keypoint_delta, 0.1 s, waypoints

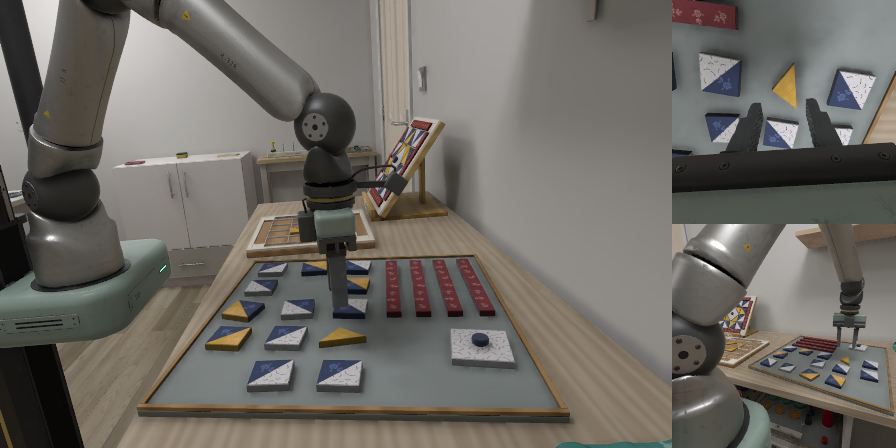R -15 251 555, 0 100 0, 10 0 -99, 44. Base. Camera 337, -2 27 96, 100 7 0

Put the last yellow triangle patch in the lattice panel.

R500530500500500500500500500 B500500500
